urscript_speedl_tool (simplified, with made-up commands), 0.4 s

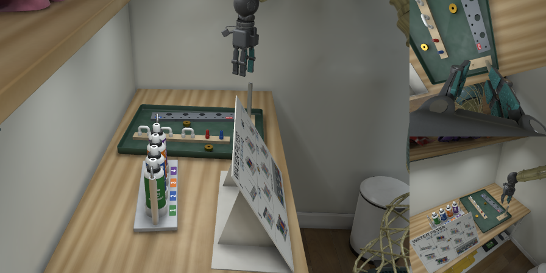R 139 532 1492, 0 100 -1, 60 1 80, 42. Base. Camera 1557, 0 48 88, 100 0 0

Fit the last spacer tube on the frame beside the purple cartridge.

speedl(in_tool([0.022, 0.099, 0.071, 0.01, 0.01, 0.07]), a=5)
rq_move(159)
set_base([0.000, 0.000, 0.000])
